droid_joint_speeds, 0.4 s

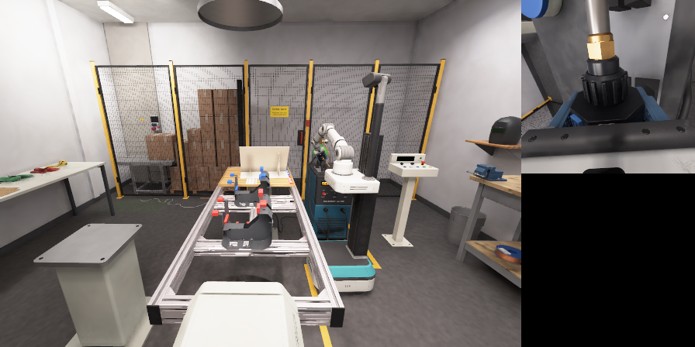R joints 86 63 60 -32 58 23, 5 -722 72, -44 -8 -89, 90 -5 -44, 78. Torso joints 605. Base. Camera 734 1636 638, -2 -96 -30, -100 2 0

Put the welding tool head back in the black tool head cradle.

[0.08, 0.00, -0.04, 0.31, -0.05, -0.25, 0.38, 0.000, 0.000, 0.000, 0.000]
